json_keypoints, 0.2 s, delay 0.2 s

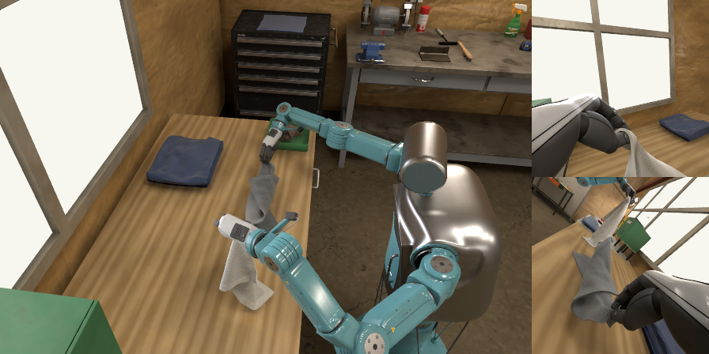R 640 -411 929, 14 27 -95, 41 86 30, 0, tips 16 42 123, 21 55 125, 4 57 125. L 634 251 1223, 25 -68 -70, -93 3 -36, 0, tips 17 -40 124, 22 -55 125, 6 -56 124. Base. Camera 447 947 1979, 11 -76 -64, -99 -15 1
{"right": {"points": [623.3, -443.2, 1043.0, 635.6, -419.6, 925.6, 643.8, -402.4, 931.6], "thumb": [15.5, 42.1, 123.1], "index": [21.4, 55.0, 124.9], "middle": [4.2, 56.6, 125.2]}, "left": {"points": [604.6, 331.8, 1306.3, 624.7, 251.1, 1219.2, 643.4, 250.5, 1226.4], "thumb": [16.7, -40.2, 123.9], "index": [21.6, -54.7, 125.1], "middle": [5.5, -55.5, 124.4]}, "base": [0.0, 0.0, 0.000]}

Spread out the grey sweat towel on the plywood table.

{"right": {"points": [623.1, -443.1, 1043.4, 635.4, -419.5, 926.0, 643.6, -402.2, 932.0], "thumb": [20.9, 76.9, 103.2], "index": [19.2, 31.3, 112.8], "middle": [4.9, 43.8, 118.7]}, "left": {"points": [604.6, 342.1, 1311.1, 624.7, 261.4, 1224.1, 643.4, 260.8, 1231.2], "thumb": [20.5, -76.6, 103.3], "index": [18.8, -30.2, 112.2], "middle": [5.2, -43.8, 118.3]}}
